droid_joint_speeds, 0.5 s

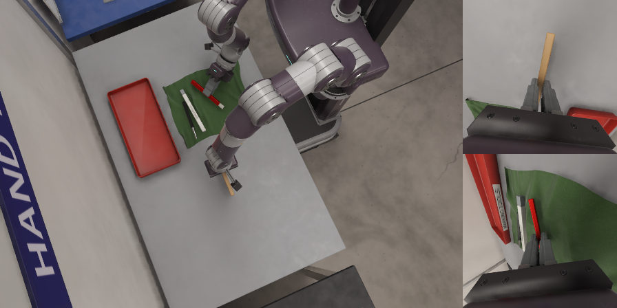R joints -26 61 33 110 0 -69 -90, 397 -22 29, 64 31 -71, -63 -32 -71, 8. L joints 12 46 27 85 0 22 -101, 460 271 73, -1 0 -100, 100 1 -1, 12. Torso joints 794. Base. Camera 514 528 1462, -7 -21 -98, -93 38 -1

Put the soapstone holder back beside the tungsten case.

[0.00, 0.12, 0.06, -0.11, 0.00, -0.20, 0.00, 1.00, 0.00, 0.00, 0.00, 0.00, 0.00, 0.00, 0.00, 1.00, 0.000, 0.000, 0.000, 0.000]
